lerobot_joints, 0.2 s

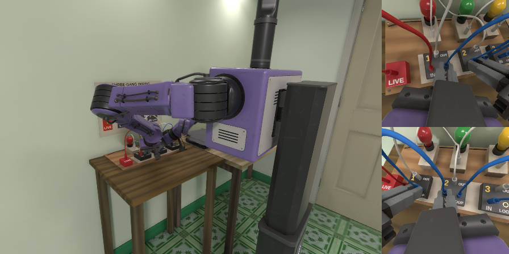R joints 92 20 51 96 -141 -52 118, 583 -38 59, 69 19 -70, 26 -96 -1, 10. L joints 86 28 59 95 -142 -42 97, 590 41 60, 64 -30 -71, -42 -91 1, 10. Torso joints 805. Base. Camera -231 648 498, 62 -73 -29, -75 -66 3
{"right_j1.pos": 91.7, "right_j2.pos": 20.2, "right_j3.pos": 51.2, "right_j4.pos": 95.7, "right_j5.pos": -140.5, "right_j6.pos": -51.9, "right_j7.pos": 117.9, "right_grip.pos": 10, "left_j1.pos": 86.3, "left_j2.pos": 27.5, "left_j3.pos": 58.9, "left_j4.pos": 94.6, "left_j5.pos": -141.7, "left_j6.pos": -42.4, "left_j7.pos": 97.0, "left_grip.pos": 10, "t1.pos": 805.3, "forward.pos": 0.0, "left.pos": 0.0, "turn_left.pos": 0.0}

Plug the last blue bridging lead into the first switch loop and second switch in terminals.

{"right_j1.pos": 90.7, "right_j2.pos": 18.5, "right_j3.pos": 50.2, "right_j4.pos": 92.1, "right_j5.pos": -138.6, "right_j6.pos": -48.1, "right_j7.pos": 115.1, "right_grip.pos": 0, "left_j1.pos": 85.5, "left_j2.pos": 25.7, "left_j3.pos": 57.7, "left_j4.pos": 91.2, "left_j5.pos": -139.5, "left_j6.pos": -39.6, "left_j7.pos": 95.0, "left_grip.pos": 0, "t1.pos": 803.6, "forward.pos": 0.2, "left.pos": 0.0, "turn_left.pos": 0.0}
